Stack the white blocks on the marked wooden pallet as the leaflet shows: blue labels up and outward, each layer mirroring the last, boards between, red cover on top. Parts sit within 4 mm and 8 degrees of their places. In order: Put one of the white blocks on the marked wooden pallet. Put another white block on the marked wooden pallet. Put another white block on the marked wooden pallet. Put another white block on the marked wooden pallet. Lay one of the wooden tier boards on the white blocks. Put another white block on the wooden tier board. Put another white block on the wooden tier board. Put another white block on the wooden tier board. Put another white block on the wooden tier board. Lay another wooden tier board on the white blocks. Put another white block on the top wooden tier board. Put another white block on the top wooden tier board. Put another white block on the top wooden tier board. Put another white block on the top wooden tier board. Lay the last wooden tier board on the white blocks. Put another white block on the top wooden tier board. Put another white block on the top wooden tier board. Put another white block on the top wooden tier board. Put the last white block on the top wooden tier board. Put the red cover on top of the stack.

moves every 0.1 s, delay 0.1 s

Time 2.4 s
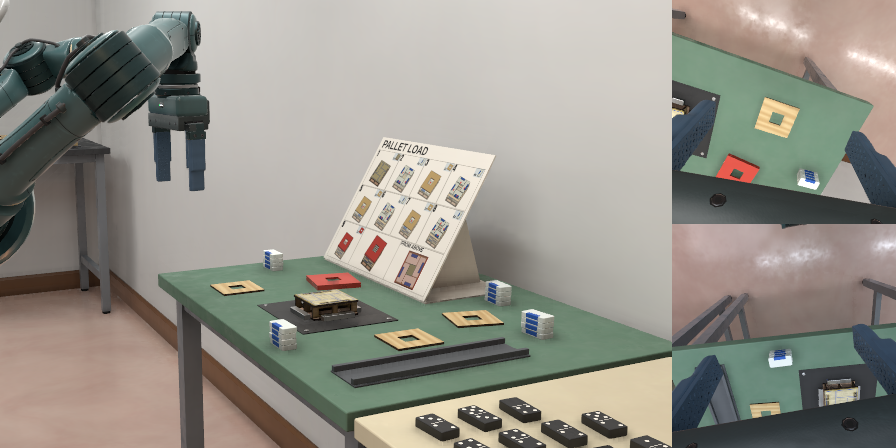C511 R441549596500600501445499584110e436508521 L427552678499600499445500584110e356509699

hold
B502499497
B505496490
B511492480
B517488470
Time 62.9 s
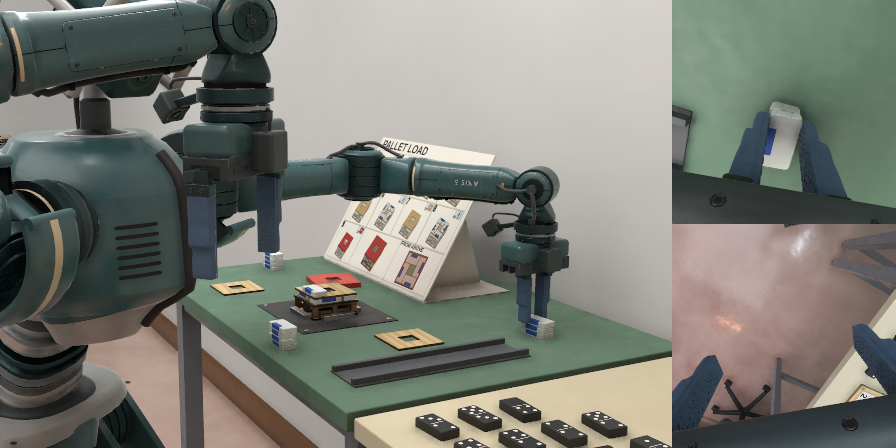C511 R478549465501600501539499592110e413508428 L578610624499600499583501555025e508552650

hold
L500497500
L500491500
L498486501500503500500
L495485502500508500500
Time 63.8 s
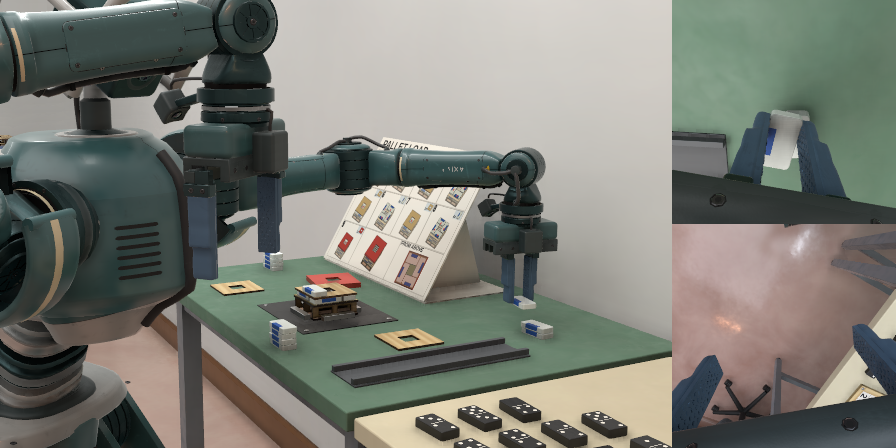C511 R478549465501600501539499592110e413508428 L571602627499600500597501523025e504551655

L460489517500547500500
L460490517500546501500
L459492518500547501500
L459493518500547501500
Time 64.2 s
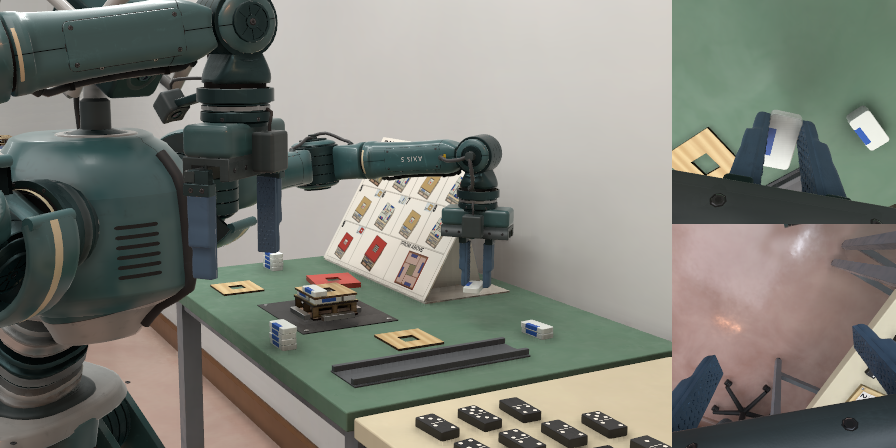C511 R478549465501600501539499592110e413508428 L554597634499600500590501457025e489550666

L459494518500548500500e460502518
L459495518500548500500e459505515
Re500502500 L459497518500547501500e458506512
L459499518500547501500e458505508
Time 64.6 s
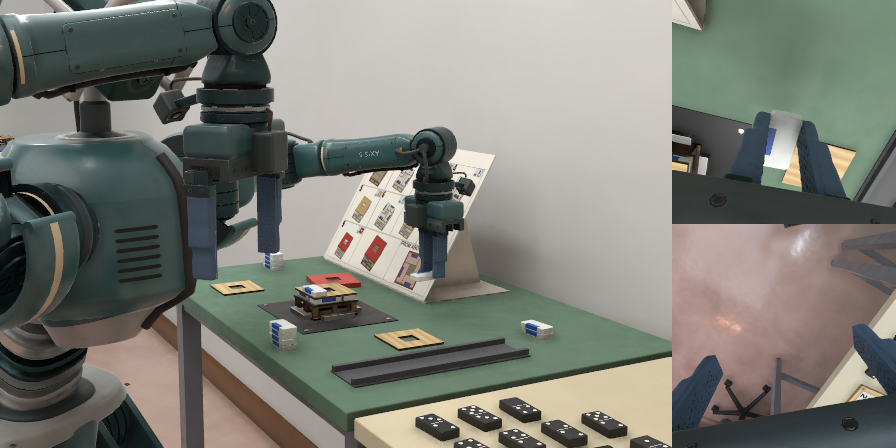C511 R478549465501600501539499592110e413509428 L537595642500600500542500409025e472551673

L459500518500547501500e456506507
L459501518500547501500
L459503518500548501500
L459504518500547500500e450495499
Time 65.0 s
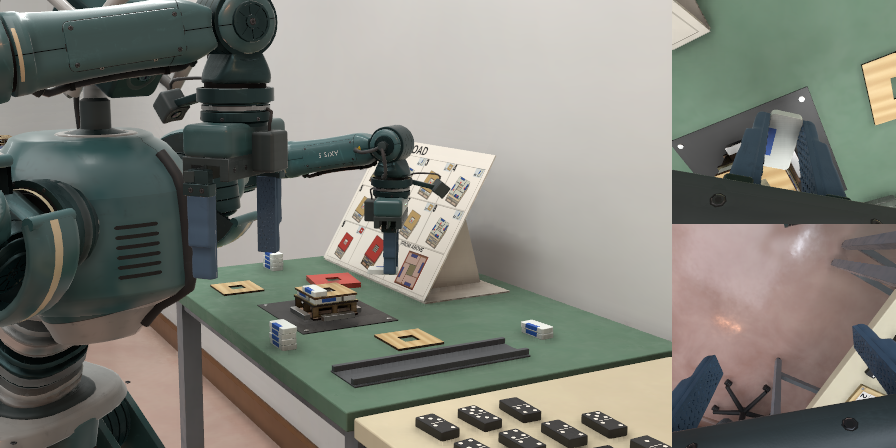C511 R478549465501600501539499592110e413508428 L517595650499600500468500405025e449553676

L460505518500547500500e450495495
L462505517500546501500e454500493
L470505513499539501500e466503492
L481504508500526501500e478504495
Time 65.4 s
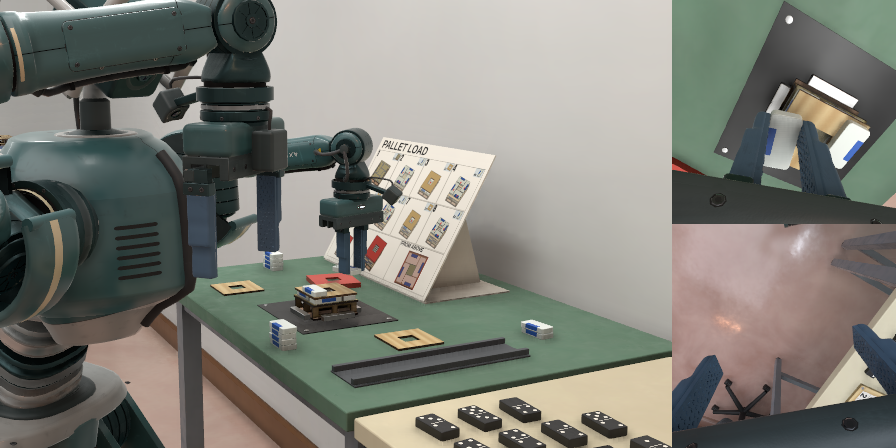C511 R478549465501600501539499592110e413508428 L503597656499600500421499439025e433552674

L492502504500514500500
L497501501500506500500
L499499500500502500500
hold
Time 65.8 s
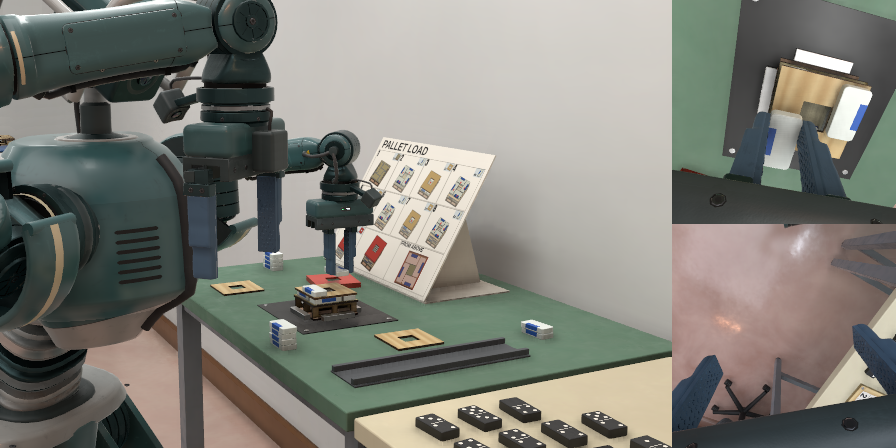C511 R478549465501600501539499592110e413509428 L499598657499600500411499455025e427554672

hold
hold
L500506499
L500511498
L500512498
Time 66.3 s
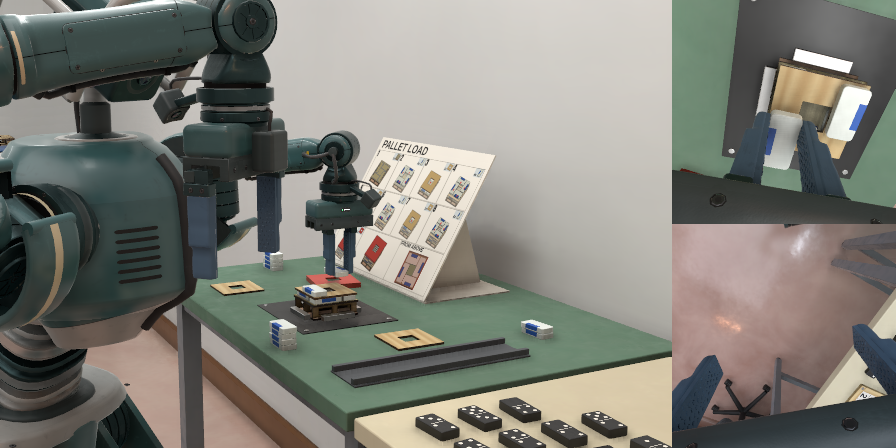C511 R478549465501600501539499592110e413509428 L499599657499600500411499455025e427554672

L500510500
L500507500
L500505500
hold
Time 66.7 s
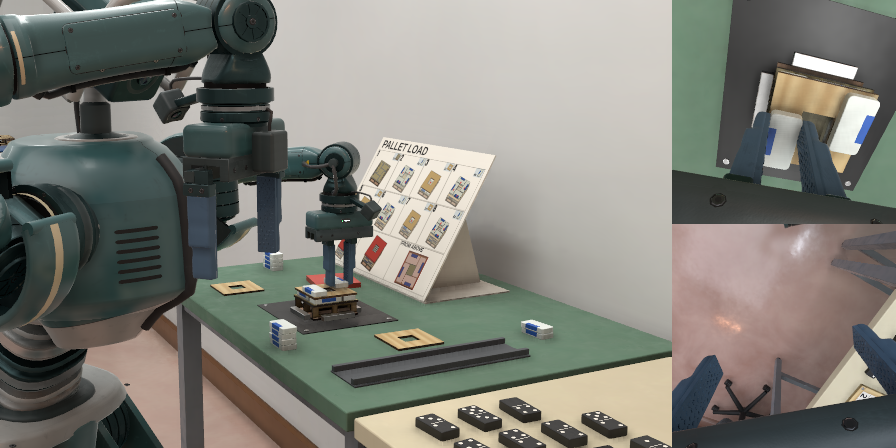C511 R478549465501600501539499592110e413509428 L499603657499600500411499455025e427554672

L500501500
hold
hold
L500500500500500500515
hold
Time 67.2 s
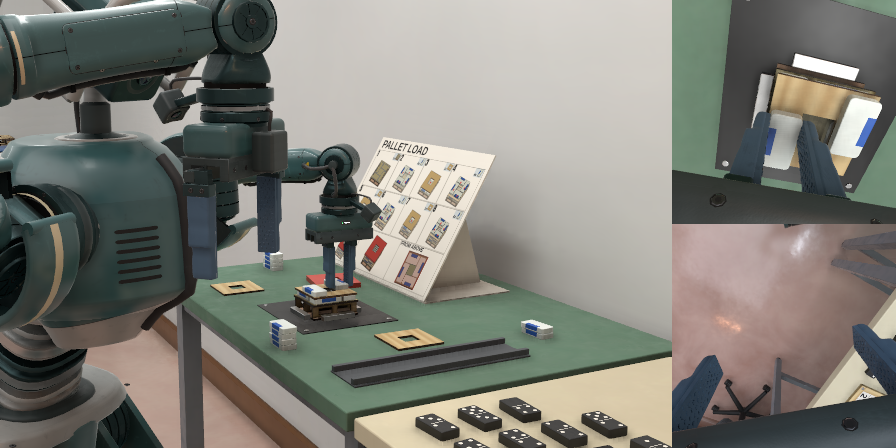C511 R478549465501600501539499592110e413509428 L499604656499600500411499455025e427554672

hold
hold
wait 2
L500497500
L500491500
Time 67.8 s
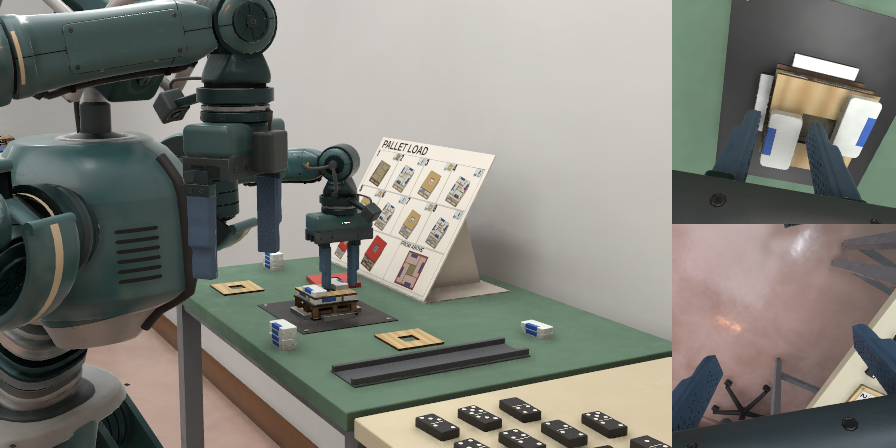C511 R478549465501600501539499592110e413509428 L499604656499600500411499455040e427554672

L503488499
L508488497
L521491491500499500500e525499507
Re499496500 L538496484500498500500e546500509
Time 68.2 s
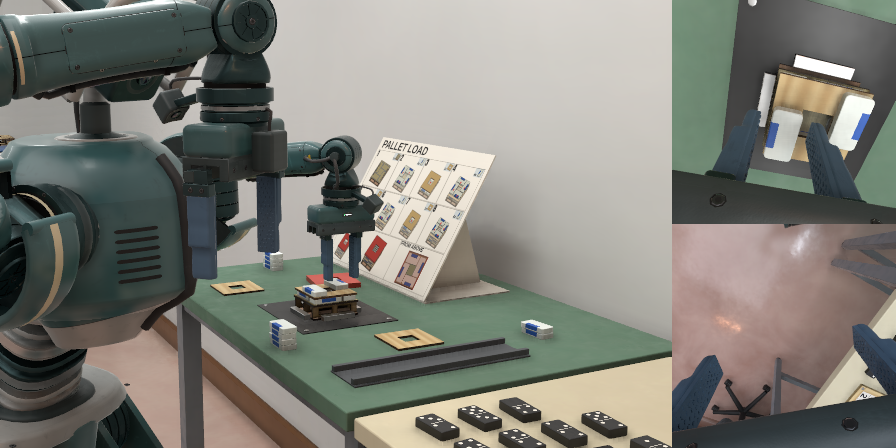C511 R478549465501600501539499592110e413509428 L501599656499600500411499455040e429553672

L552500478500498500500e560499509
L558503475500498500500e568495504
L560504474500498500500e568496498
L562504473500498500500e568497491
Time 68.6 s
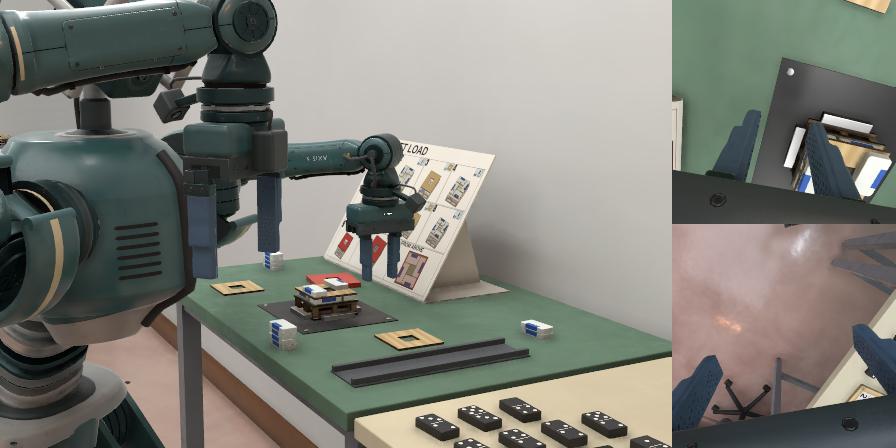C511 R478549465501600501539499592110e413508428 L523599647498600500412499452040e459551675

L561505474500498499500
L561507473500497499500
L561508474500497499500
L560509475500498499500
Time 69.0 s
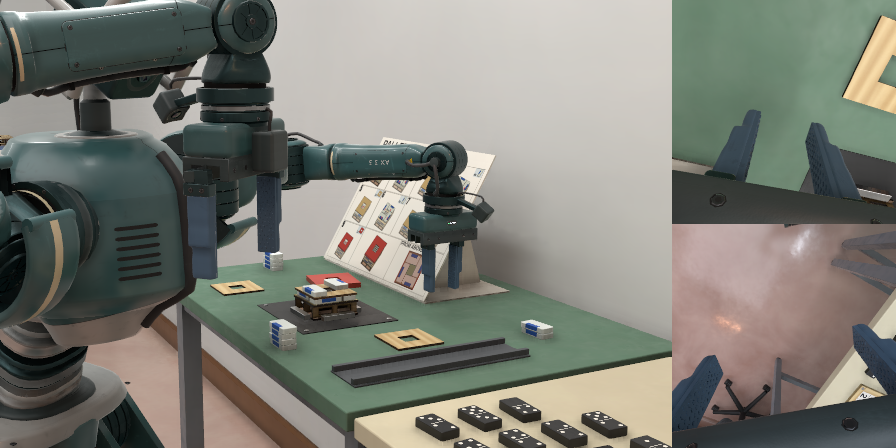C511 R478549465501600501539499592110e413508428 L546601637498600500414498449040e479551670

L559509475500498499500
L556509476500498499500e549500463
L545508481500498499500e537500468
L529505489e522499479
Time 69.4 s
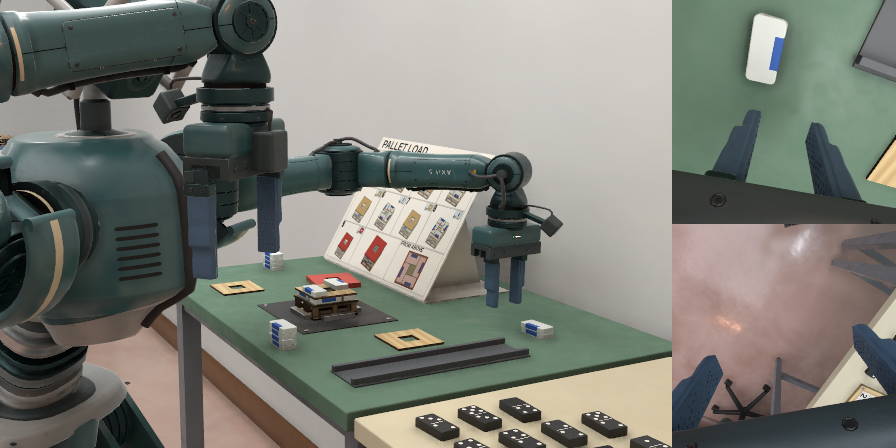C511 R478549465501600501539499592110e413508428 L570605627498600500416498446040e502551657

L514503496
L506500499
hold
hold
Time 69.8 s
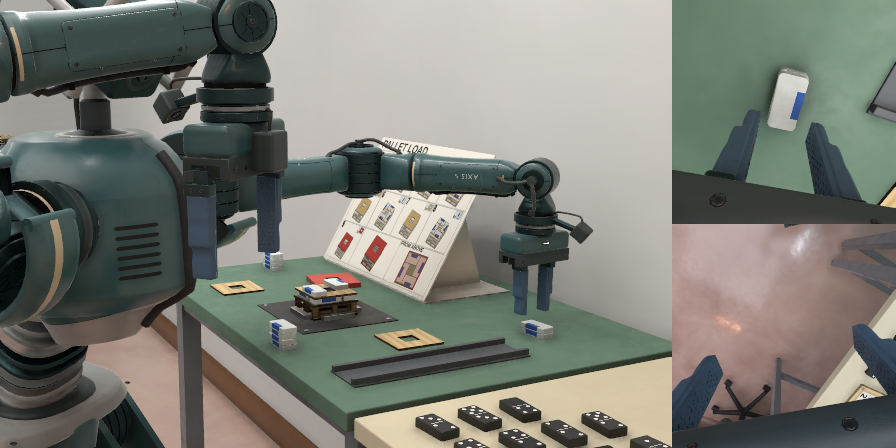C511 R478549465501600501539499592110e413508428 L578606624498600500416499445040e509551650

hold
L499508501
L499515502500501500500
L498516502
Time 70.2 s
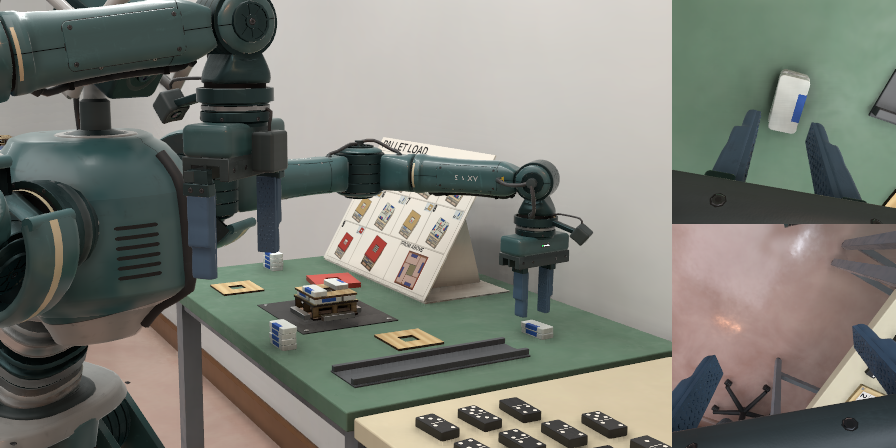C511 R478549465501600501539499592110e413508428 L578610624499600500416499446040e508552650

L499510501
L499505500
L500502500
hold
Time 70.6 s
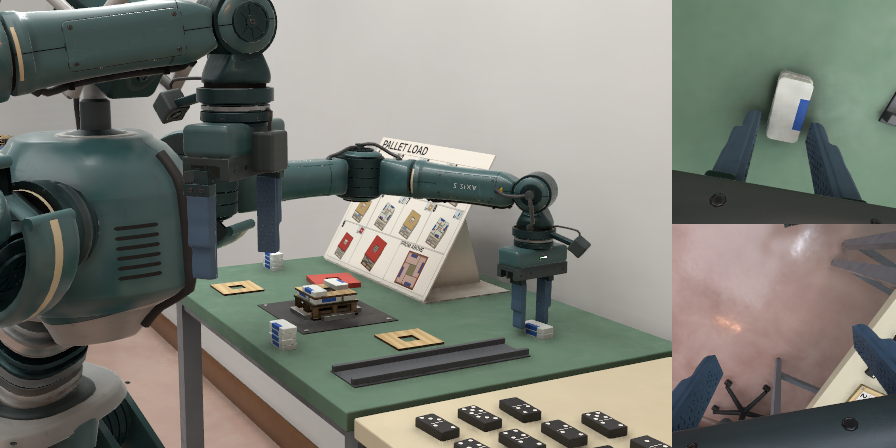C511 R478549465501600501539499592110e413508428 L578612625499600500416499446040e508553651

hold
L500500500500500500476
hold
hold
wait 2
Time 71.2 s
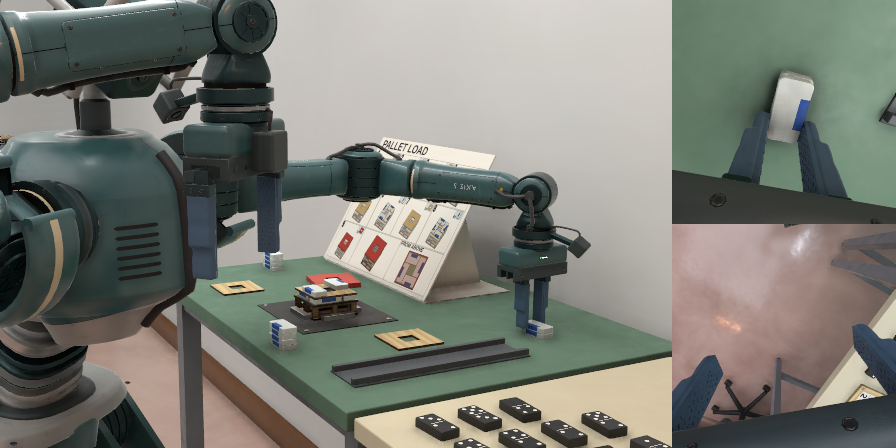C511 R478549465501600501539499592110e413508428 L578612625499600500416499446026e508553651

hold
L500497500
L500491500
L498486501500498500500
L492484502500495500500
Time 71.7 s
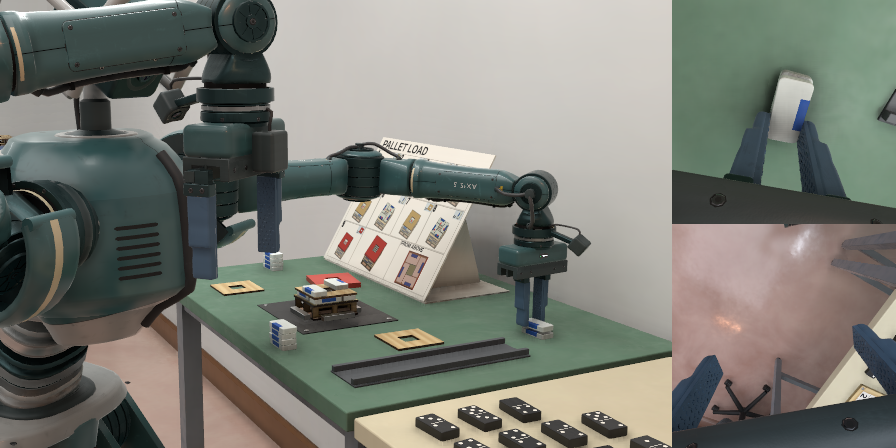C511 R478549465501600501539499592110e413508428 L578611625499600500416499446025e508552651

L480483506500488500500
L463482511500478500500
L448482516500472500500
L441483517500470501500
